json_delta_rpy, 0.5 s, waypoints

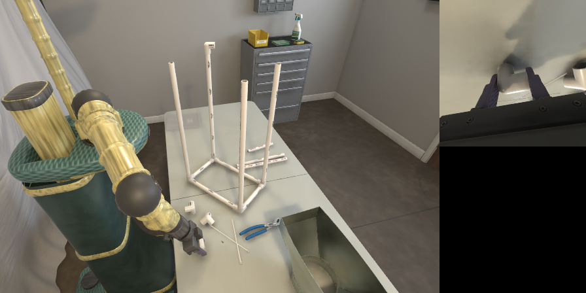R 336 -241 22, 42 -1 -91, 2 100 0, 46. Camera 319 -742 919, 16 77 -61, 97 -22 -3

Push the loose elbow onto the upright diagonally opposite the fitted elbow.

{"arm": {"position": {"x": 40.3, "y": -40.6, "z": 182.6}, "rotation": {"roll": 0.2, "pitch": 1.3, "yaw": -0.3}, "grip": 0.33}}
